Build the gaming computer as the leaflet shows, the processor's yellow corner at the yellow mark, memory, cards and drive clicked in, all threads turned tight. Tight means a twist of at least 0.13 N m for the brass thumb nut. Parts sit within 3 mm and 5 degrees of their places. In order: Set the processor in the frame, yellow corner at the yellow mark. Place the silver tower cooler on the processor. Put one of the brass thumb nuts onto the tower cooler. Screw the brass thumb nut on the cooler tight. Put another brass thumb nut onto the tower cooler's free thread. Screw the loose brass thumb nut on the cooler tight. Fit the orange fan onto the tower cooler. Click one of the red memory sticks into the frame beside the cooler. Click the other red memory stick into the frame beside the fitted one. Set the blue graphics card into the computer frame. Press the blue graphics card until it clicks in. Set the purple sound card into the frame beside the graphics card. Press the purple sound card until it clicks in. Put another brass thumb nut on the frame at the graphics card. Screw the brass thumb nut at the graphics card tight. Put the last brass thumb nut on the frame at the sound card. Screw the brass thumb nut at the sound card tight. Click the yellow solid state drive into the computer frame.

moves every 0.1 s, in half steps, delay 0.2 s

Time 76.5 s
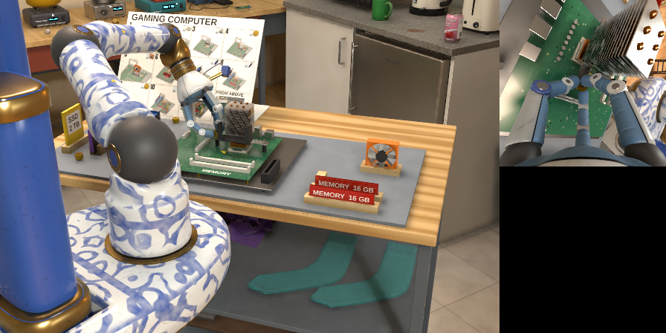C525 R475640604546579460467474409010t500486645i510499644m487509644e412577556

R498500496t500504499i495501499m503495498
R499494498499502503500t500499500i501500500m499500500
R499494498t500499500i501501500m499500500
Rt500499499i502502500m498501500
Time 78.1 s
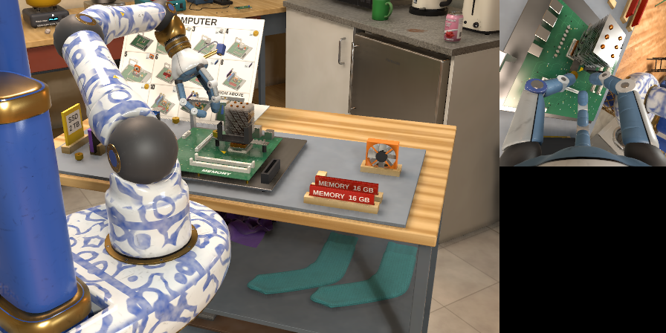C525 R471627605545580459466473410027t500479646i519510647m482511646e414572555

R496496500497494506500t500497500i502502500m498501500
R484488499490478516500
R471486497483458527500i501501500
R456490494476438540500
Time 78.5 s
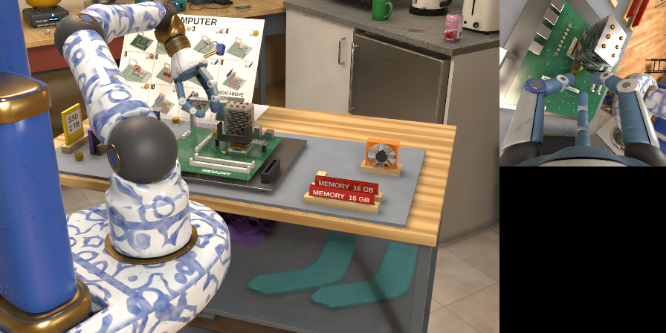C525 R470626606544581460474468409031t500476646i520512647m480512647e415570555

R449496493472426546500e494456471
R445498495473420548500e496456471
R444500496475418547500
R445498495477418546500
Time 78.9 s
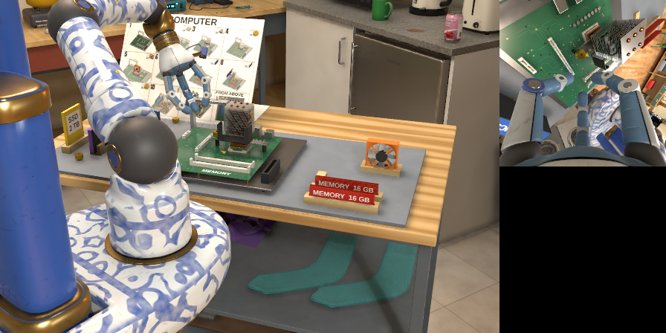C525 R459625605537586465533453418032t500476646i521512647m479512647e413561549

R447498494478416543500
R444498493479412542500
R444500493483412541500
R445500495485412540500
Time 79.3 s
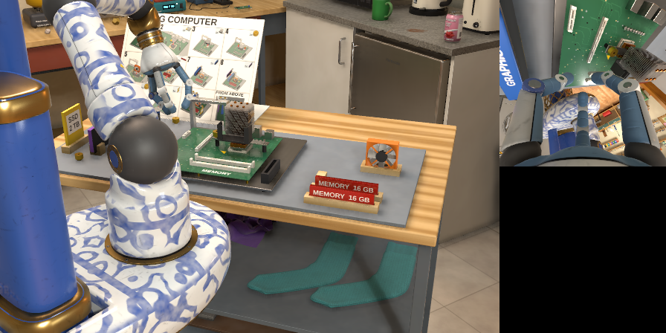C525 R447625603529591471585462464032t500476646i521512647m479512647e415551543

R446500497486412539500
R448498496489412535500e515470476
R445498495491410534500e513472477
R444500493493408533500
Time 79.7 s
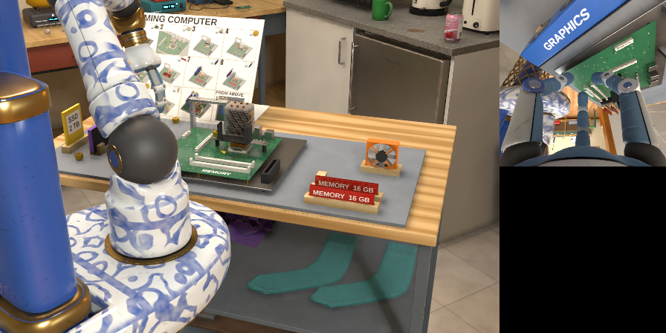C525 R437625603521595477596484521032t500476646i521512647m479512647e418545539

R445500495496408531500
R445500495497406529500
R445498495499406528500
R445500495500406527500
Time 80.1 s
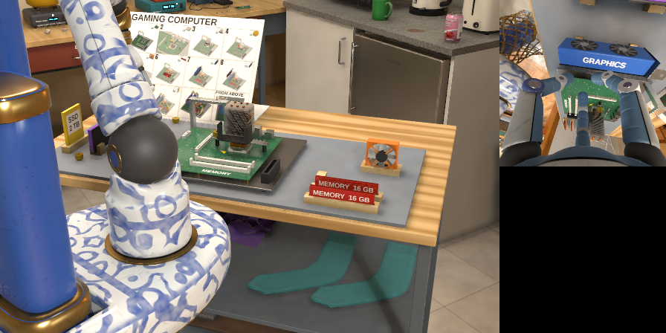C525 R424625601512598484563505578032t500476646i521512647m479512647e422539534

R445498495504406525500
R445498495507404521500e512484485
R444500493508404520500e510486485
R444506493509404518500e512488489
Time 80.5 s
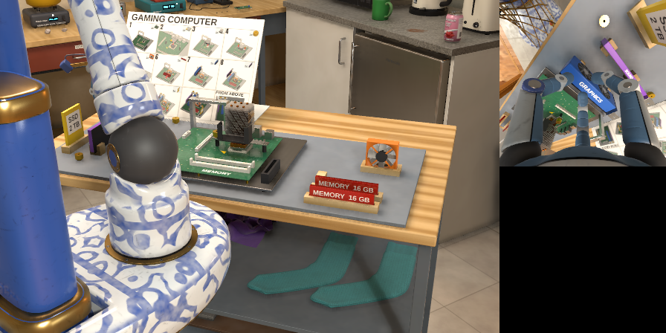C525 R411625600501600492488508599032t500476646i521512647m479512647e427534531

R445512495513404516500e512492494
R445520495515404515500e512494496
R448536496516410514500e507500505
R454560495515420512500
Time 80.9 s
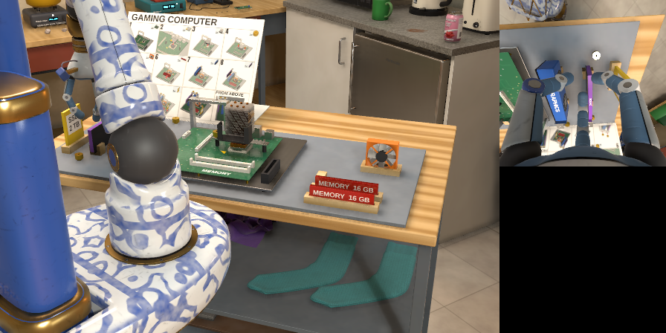C525 R400627599494600499433497574032t500476646i521512647m479512647e428532529

R466574495513440507500
R481572499508468503500
R493558499504488503500
R500530500
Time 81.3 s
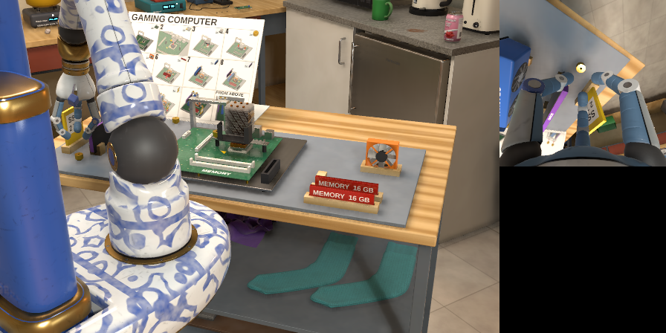C525 R391641598486599504405486529032t500476646i521512647m479512647e428535534

hold
R502498499500500500500
hold
R500504500
R501516497
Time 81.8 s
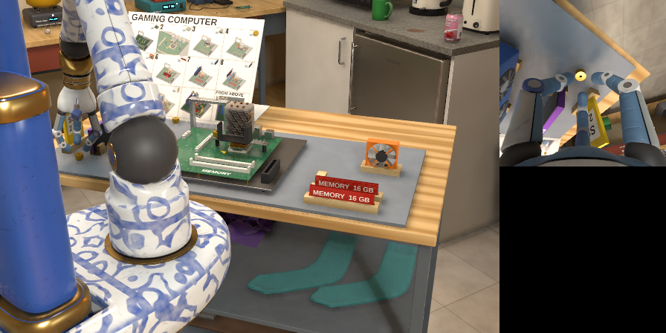C525 R391645598486599504405485528032t500476646i521512647m479512647e428537535

R503526496
R503528496
R501522497
R500510500
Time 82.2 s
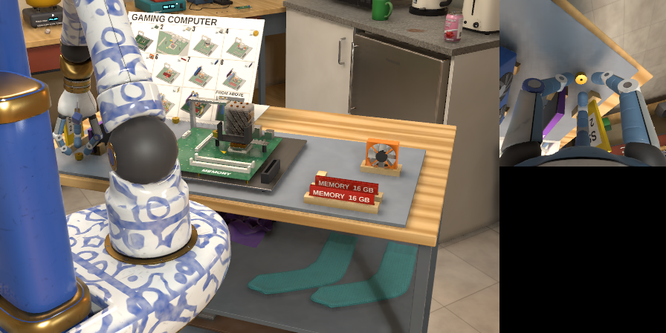C525 R391649598486599504405485528032t500476646i521512647m479512647e428538537

hold
hold
R500502500
hold
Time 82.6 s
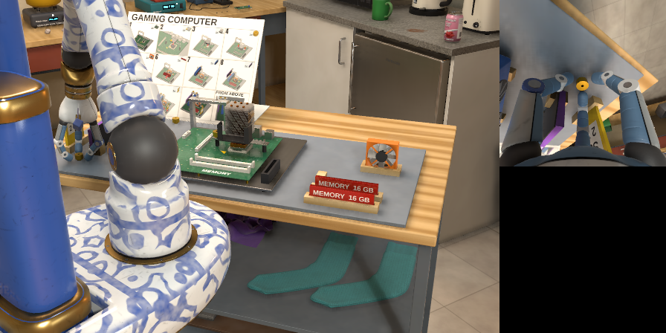C525 R391651598486599504405485528032t500476646i521512647m479512647e427539537

R500502500
Rt500500501
hold
Rt500500501
Rt500502500i497498500m502499500
R500502500t500505500i496497500m504497500
R500500500i496497500
Rt500505500i495497500m504497500
Rt500505500i495498500m505498500
